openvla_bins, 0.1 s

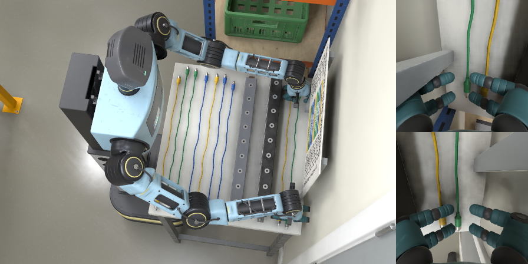R 332 299 1824, 17 34 92, 98 7 -20, 21, tips 19 -19 109, 19 19 109, -19 19 109, -19 -19 109. L 403 -130 1975, 29 35 89, -94 -5 32, 21, tips 19 19 109, 19 -19 109, -19 -19 109, -19 19 109. Base. Camera 1849, -4 -33 -94

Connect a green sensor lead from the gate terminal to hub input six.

128 130 130 128 127 129 48 128 128 128 128 128 128 128 128 128 128 128 128 128 128 129 128 126 129 48 128 128 128 128 128 128 128 128 128 128 128 128 128 128 128
